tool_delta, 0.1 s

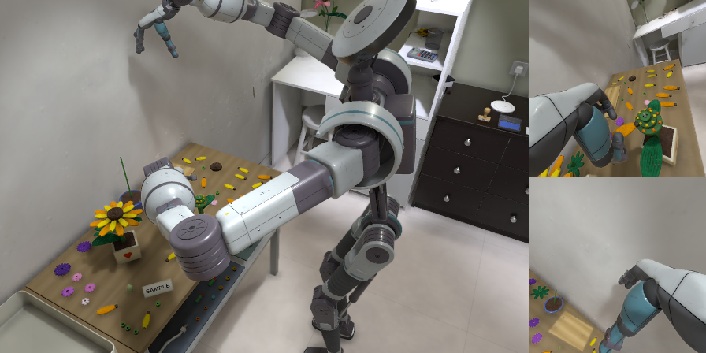R -394 639 1474, 0 100 0, -95 0 31, 119, tips 21 -14 152, 30 130 154, 6 130 155. L -312 1056 1143, 4 100 4, 13 3 -99, 18, tips 24 -32 133, 25 -85 135, 8 -54 93. Base. Camera 1271, 0 64 77, 100 0 0

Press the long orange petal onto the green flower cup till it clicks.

R500500500t500500500i500500500 L500500500500500500501t500501500i500500499m500500500 B500500500
